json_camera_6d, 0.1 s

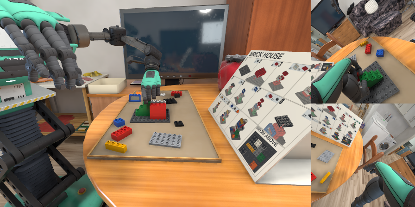R -183 -46 275, 3 94 35, 90 12 -41, 96, tips 15 -12 123, 21 106 124, 4 107 126, -13 107 122, -28 104 102. L -34 0 648, 1 94 35, 9 -35 93, 8, tips 18 -31 106, 18 -62 107, 6 -45 63, -10 -43 56, -22 -41 51. Base. Camera 287, -3 -94 -34
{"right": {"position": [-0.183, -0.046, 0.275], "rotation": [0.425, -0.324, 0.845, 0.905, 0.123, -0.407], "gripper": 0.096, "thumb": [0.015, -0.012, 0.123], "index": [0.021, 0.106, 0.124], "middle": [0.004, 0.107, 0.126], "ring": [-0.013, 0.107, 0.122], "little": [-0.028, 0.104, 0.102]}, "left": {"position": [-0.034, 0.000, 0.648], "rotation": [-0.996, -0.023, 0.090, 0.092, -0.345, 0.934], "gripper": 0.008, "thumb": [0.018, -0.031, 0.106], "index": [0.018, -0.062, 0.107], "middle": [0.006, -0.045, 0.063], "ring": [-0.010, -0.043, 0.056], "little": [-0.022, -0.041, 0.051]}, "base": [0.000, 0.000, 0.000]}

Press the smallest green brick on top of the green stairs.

{"right": {"position": [-0.181, -0.045, 0.274], "rotation": [0.425, -0.324, 0.846, 0.905, 0.125, -0.407], "gripper": 0.096, "thumb": [0.015, -0.012, 0.123], "index": [0.021, 0.106, 0.124], "middle": [0.004, 0.107, 0.126], "ring": [-0.013, 0.107, 0.122], "little": [-0.028, 0.104, 0.102]}, "left": {"position": [-0.033, 0.005, 0.650], "rotation": [-0.996, -0.030, 0.087, 0.092, -0.339, 0.936], "gripper": 0.004, "thumb": [0.018, -0.032, 0.106], "index": [0.018, -0.060, 0.106], "middle": [0.006, -0.045, 0.063], "ring": [-0.010, -0.044, 0.056], "little": [-0.021, -0.041, 0.051]}, "base": [0.000, 0.000, 0.000]}
